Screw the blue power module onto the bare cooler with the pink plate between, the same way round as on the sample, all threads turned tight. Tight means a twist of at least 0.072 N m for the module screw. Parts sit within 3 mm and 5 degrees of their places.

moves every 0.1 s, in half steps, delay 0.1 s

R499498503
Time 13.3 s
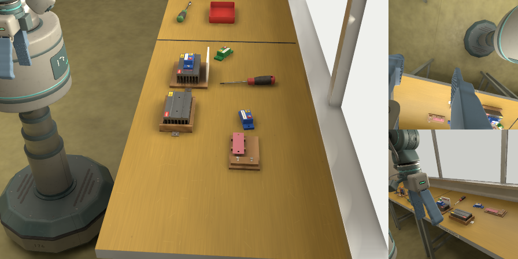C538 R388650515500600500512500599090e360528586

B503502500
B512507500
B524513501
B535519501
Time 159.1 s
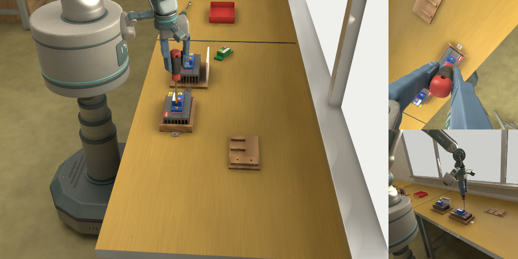C538 R486669538505600503403506476031e438541593

R499504503500504500500
R495502504500524500500
R494504507500550500500
R493504512500580500500
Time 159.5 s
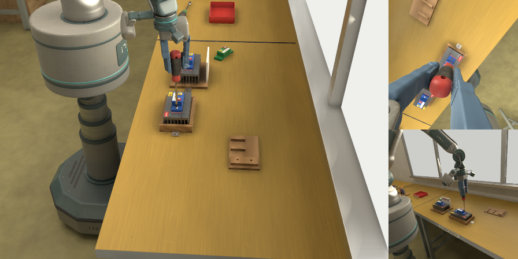C538 R485669539505600503401506489031e438541592

R494504516498604501500
R498504519500614500500
R500504518500616500500
R503504516502616499500
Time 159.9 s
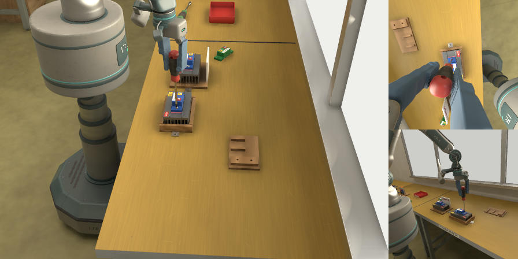C538 R485669541506600497421506561031e437539596

R505504515502616499500
R509502514502616499500
R512504512501616497500
R512502507501616497500
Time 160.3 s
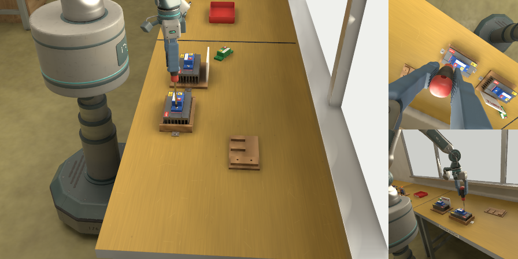C538 R487670544501600494495506600031e439539598

R513502505499616498500
R513502500499618498500
R513502499499616498500
R510502493497616499500
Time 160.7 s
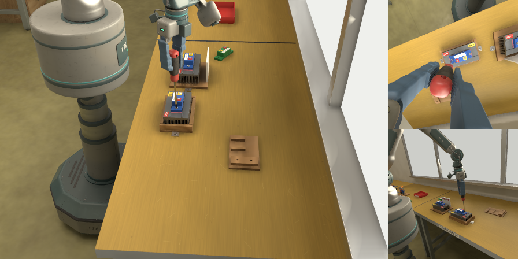C538 R490670544496600496573505568031e442540598

R509502491497616499500
R506502489497616499500
R503502488496616500500
R499502487496618500500
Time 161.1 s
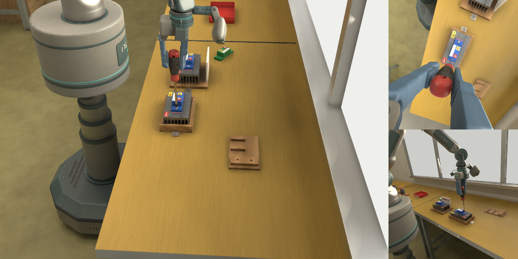C538 R492670542494600500599506488031e445543595

R496502486496618502500
R491502486498616501500
R489502490496612502500
R489502494497592504500
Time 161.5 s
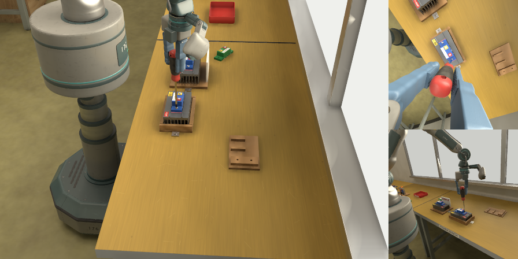C538 R492670539497600505555506417031e445545591

R489500496499566503500
R493494499499536503500
R496488502499510503500
R498486505499478503500
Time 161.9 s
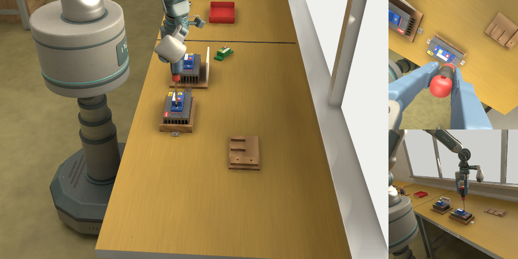C538 R490669537498600506517506402031e443545590

R502490508498450501500
R505492511499420498500
R505492515500398500500
R501492517500388500500
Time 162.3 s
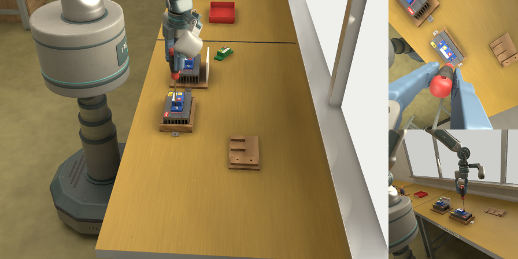C538 R491668539495600503559505419031e444544592

R500492518502386499500
R495494518502386499500
R494494516502386499500
R490494516502386499500
